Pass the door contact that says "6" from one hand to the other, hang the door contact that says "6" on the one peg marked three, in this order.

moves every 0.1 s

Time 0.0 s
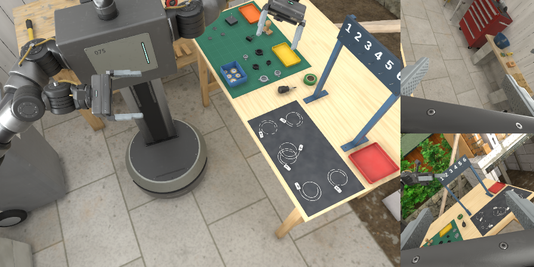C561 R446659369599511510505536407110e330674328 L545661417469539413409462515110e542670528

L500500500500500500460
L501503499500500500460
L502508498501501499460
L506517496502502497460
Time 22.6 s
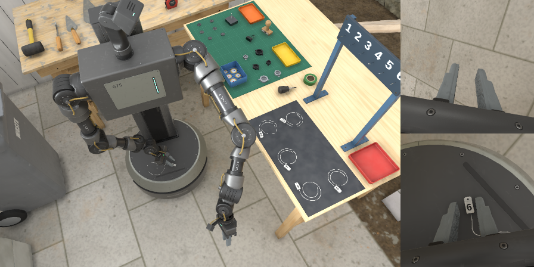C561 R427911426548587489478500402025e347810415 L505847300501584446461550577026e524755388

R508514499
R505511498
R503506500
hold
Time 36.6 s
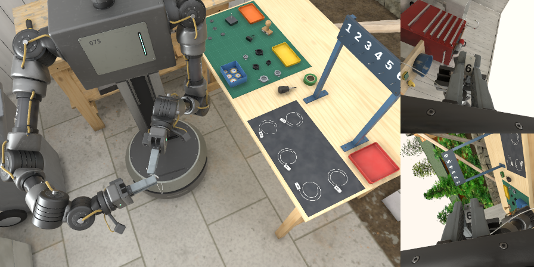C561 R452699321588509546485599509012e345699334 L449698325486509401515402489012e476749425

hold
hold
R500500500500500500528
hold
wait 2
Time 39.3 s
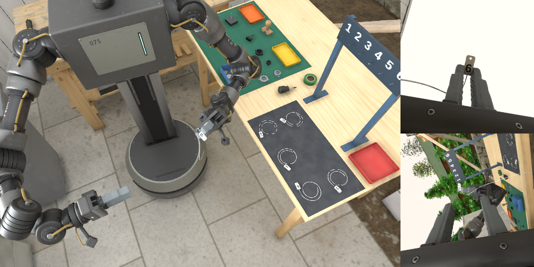C561 R435697312588509546485599509040e334692333 L487689355475432431573439532012e532738461

L529494517486507513500
L529495517486507513500
L530495517486507514500
L530495517485507514500
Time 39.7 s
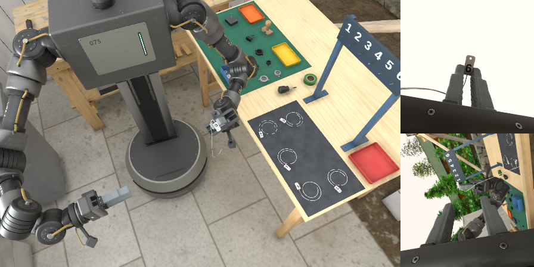C561 R435697312588509546485599509040e334692333 L499687362482417447585459534012e528741463

L530495517485507514500
L530495517485507514500e476513493
L530496517486507514500e474514491
L531496517486507514500
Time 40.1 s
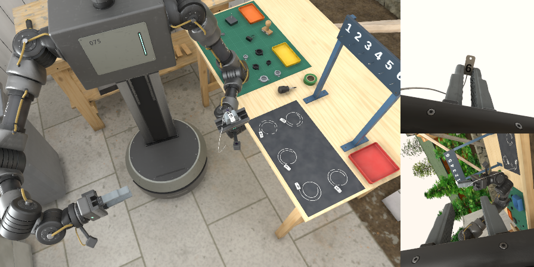C561 R435697312588509546485599509040e334692333 L510686369493406466593481531012e520745461

L531496517486507515500
L531496517485507515500
L531497517485507514500
L531497517486507514500
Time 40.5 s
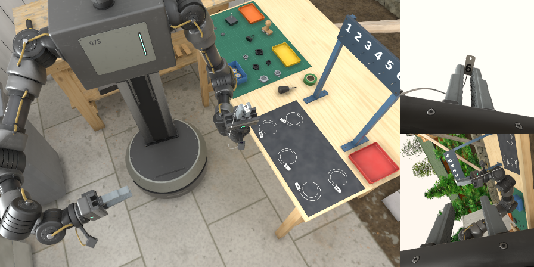C561 R435697312588509546485599509040e334692333 L522685376508401485597504524012e506751456

L532497518486507514500
L532497518486507514500
L532498517485507514500
L532498517485507514500
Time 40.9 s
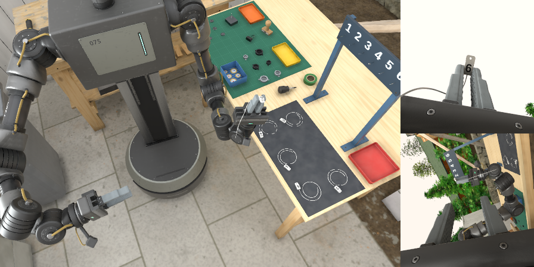C561 R435697312588509546485599509040e334692333 L534684383524403503596524511012e493754447

L532499517485507515500
L532499517486507514500
L532499516486508514500
L532499516486508514500e485495478
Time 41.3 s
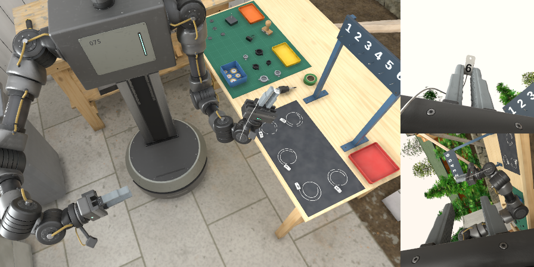C561 R435697312588509546485599509040e334692333 L546684390542411518591542496012e483753437

L532500516486508515500
L531501516486507514500
L532501516486507514500
L532501516486507514500
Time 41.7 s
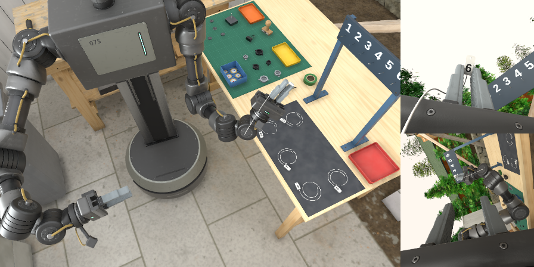C561 R435697312588509546485599509040e334692333 L559684396559424528581555478012e479751429

L532501516486507514500
L531501516486507514500
L531501515486508514500
L531501514486508514500
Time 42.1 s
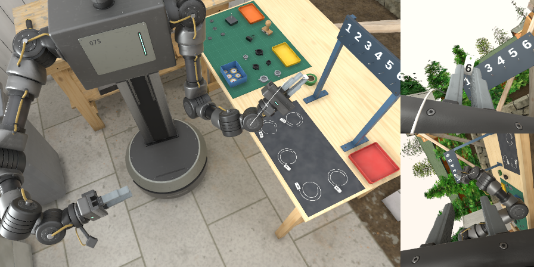C561 R435697312588509546485599509040e334692333 L571685403574443535567562459012e478748422

L531501514486508514500
L531502514486507514500
L530502514486508514500e512491483
L530501514486508514500e515490483
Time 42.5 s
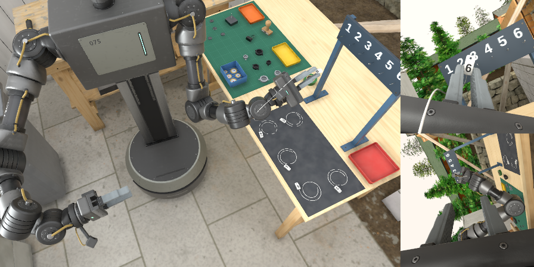C561 R435697312588509546485599509040e334692333 L582686408586464536551563441012e481745415

L530501514486508514500e518488482
L530502513486507514500
L529502513486507514500
L529502513486507514500
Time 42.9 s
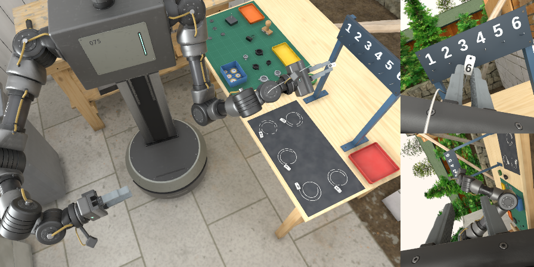C561 R435697312588509546485599509040e334692333 L594686414594487533534557425012e488740408

L529502513486507514500
L527502512487507513500
L524501510488507511500
L518501508490505509500
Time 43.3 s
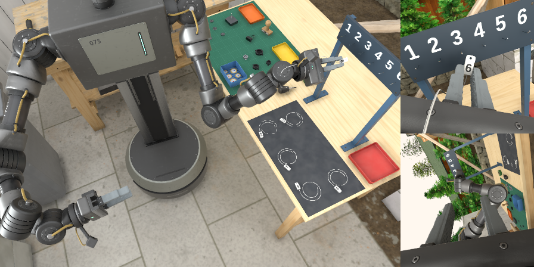C561 R435697312588509546485599509040e334692333 L604687418597507524518547414012e499732401

L513500506493503506500
L507501503496502504500
hold
hold
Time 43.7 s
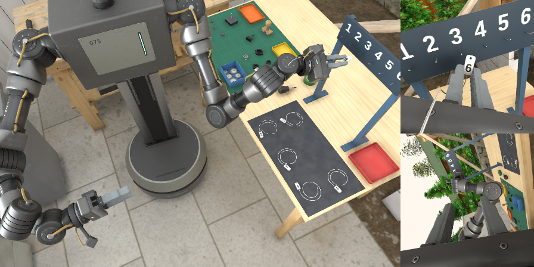C561 R435697312588509546485598509040e334692333 L606687419597513521514543411012e503728398

hold
hold
hold
hold
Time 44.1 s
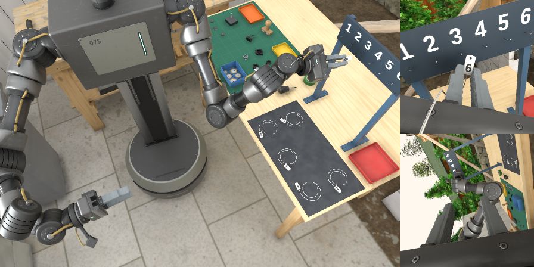C561 R435697312588509546485599509040e334692333 L606687419597513522514543411012e503728398

hold
hold
hold
hold
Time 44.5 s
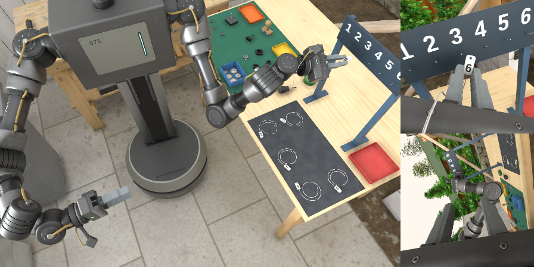C561 R435697312588509546485599509040e334692333 L606687419597513522514543411012e503728398

hold
hold
hold
hold
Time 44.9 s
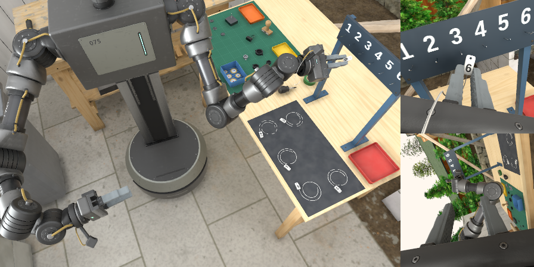C561 R435697312588509546485599509040e334692333 L606687419597513522514543411012e503728398

hold
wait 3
L500500501511501502500
L500500501523503505500
L500500501536505507500
